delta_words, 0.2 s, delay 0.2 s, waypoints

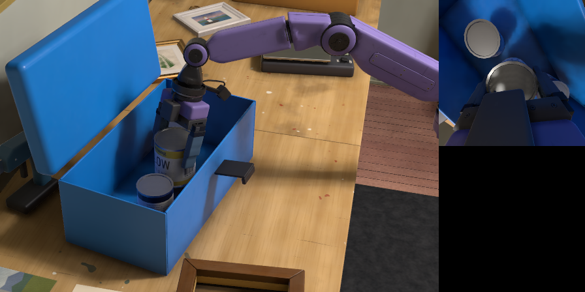R -73 869 1224, -21 96 -19, -67 0 74, 87. Camera 1864, 1 57 82, 100 -2 0

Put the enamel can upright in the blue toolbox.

R down 17 tipaway 0 close 10
